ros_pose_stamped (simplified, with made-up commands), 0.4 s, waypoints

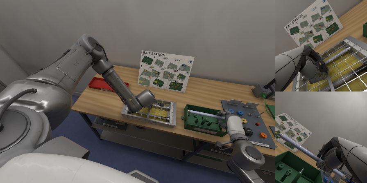R 604 -268 172, 66 12 -74, 73 13 67, 11, tips 16 37 134, 26 64 135, 7 64 135, -11 46 61. L 583 136 88, -2 -3 -100, -98 -19 2, 24, tips 15 -29 134, 25 -69 136, 6 -68 134, -11 -46 60. Base. Head 24 49. Camera 126 31 761, 60 26 -75, 40 -92 0
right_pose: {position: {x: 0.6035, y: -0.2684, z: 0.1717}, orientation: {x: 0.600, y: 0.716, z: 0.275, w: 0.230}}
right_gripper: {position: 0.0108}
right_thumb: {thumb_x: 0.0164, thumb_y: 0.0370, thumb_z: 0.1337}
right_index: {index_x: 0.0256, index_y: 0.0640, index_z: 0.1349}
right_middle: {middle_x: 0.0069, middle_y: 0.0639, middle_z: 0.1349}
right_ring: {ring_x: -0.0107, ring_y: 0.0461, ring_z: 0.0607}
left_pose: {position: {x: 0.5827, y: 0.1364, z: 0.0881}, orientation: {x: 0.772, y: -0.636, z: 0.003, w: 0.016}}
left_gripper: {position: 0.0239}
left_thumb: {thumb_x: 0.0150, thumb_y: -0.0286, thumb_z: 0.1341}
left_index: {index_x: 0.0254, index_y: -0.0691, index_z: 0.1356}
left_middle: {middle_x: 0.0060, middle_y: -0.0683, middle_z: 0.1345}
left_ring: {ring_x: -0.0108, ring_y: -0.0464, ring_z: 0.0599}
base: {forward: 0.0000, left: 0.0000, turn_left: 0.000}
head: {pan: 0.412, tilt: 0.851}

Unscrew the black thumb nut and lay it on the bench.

right_pose: {position: {x: 0.6041, y: -0.2696, z: 0.1710}, orientation: {x: 0.600, y: 0.716, z: 0.275, w: 0.229}}
right_gripper: {position: 0.0000}
right_thumb: {thumb_x: 0.0114, thumb_y: 0.0481, thumb_z: 0.1302}
right_index: {index_x: 0.0250, index_y: 0.0598, index_z: 0.1341}
right_middle: {middle_x: 0.0066, middle_y: 0.0589, middle_z: 0.1327}
right_ring: {ring_x: -0.0106, ring_y: 0.0456, ring_z: 0.0605}
left_pose: {position: {x: 0.5818, y: 0.1335, z: 0.0996}, orientation: {x: 0.899, y: -0.438, z: -0.002, w: 0.004}}
left_gripper: {position: 0.0088}
left_thumb: {thumb_x: 0.0180, thumb_y: -0.0466, thumb_z: 0.1291}
left_index: {index_x: 0.0245, index_y: -0.0596, index_z: 0.1331}
left_middle: {middle_x: 0.0068, middle_y: -0.0625, middle_z: 0.1322}
left_ring: {ring_x: -0.0108, ring_y: -0.0459, ring_z: 0.0602}
